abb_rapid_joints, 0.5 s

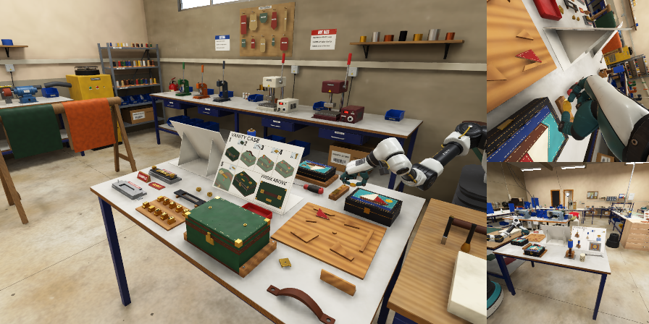R joints 66 20 64 -31 -109 34, 559 -506 936, -30 -11 -95, 35 -94 0, 12, tips 17 28 107, 17 64 108, 7 45 62, -10 42 56, -22 41 51. Torso joints 221. Base. Camera 1649 -188 1457, -71 -60 -37, -65 76 0
MoveAbsJ [65.5,19.9,63.8,-30.6,-108.9,33.9], vmax, fine, tool0;
g_MoveTo 11.7;
Set_thumb [17.3,27.8,107.1];
Set_index [17.5,64.3,108.3];
Set_middle [6.6,44.7,62.3];
Set_ring [-9.6,42.0,56.2];
Set_little [-21.7,41.4,51.0];
Set_torso [221.4];
Set_base [0.0,0.0,0.0];

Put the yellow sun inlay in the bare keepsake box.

MoveAbsJ [54.0,42.8,75.1,-3.6,-103.3,24.8], vmax, fine, tool0;
g_MoveTo 0.0;
Set_thumb [17.3,33.9,104.4];
Set_index [18.5,56.7,105.1];
Set_middle [6.6,44.7,62.2];
Set_ring [-10.5,41.9,56.0];
Set_little [-21.3,41.5,50.9];
Set_base [-0.1,-0.1,0.0];
